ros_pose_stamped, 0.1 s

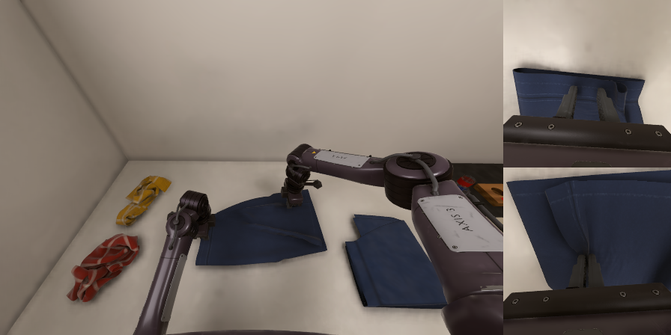R 566 -163 823, 0 0 -100, -100 -8 0, 4. L 439 173 826, 0 0 -100, 100 5 0, 30. Base. Head 0 46. Camera 137 0 1502, 69 0 -72, 0 -100 0
right_pose: {position: {x: 0.5662, y: -0.1635, z: 0.8233}, orientation: {x: -0.734, y: 0.679, z: 0.002, w: 0.001}}
right_gripper: {position: 0.0039}
left_pose: {position: {x: 0.4391, y: 0.1732, z: 0.8264}, orientation: {x: 0.690, y: 0.724, z: 0.000, w: 0.001}}
left_gripper: {position: 0.0305}
base: {forward: 0.0000, left: 0.0000, turn_left: 0.000}
head: {pan: 0.001, tilt: 0.799}

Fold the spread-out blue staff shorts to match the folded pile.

right_pose: {position: {x: 0.5674, y: -0.1635, z: 0.8234}, orientation: {x: -0.734, y: 0.679, z: 0.002, w: 0.001}}
right_gripper: {position: 0.0009}
left_pose: {position: {x: 0.4420, y: 0.1730, z: 0.8258}, orientation: {x: 0.690, y: 0.724, z: 0.001, w: 0.000}}
base: {forward: -0.0001, left: 0.0000, turn_left: 0.000}
head: {pan: 0.001, tilt: 0.800}
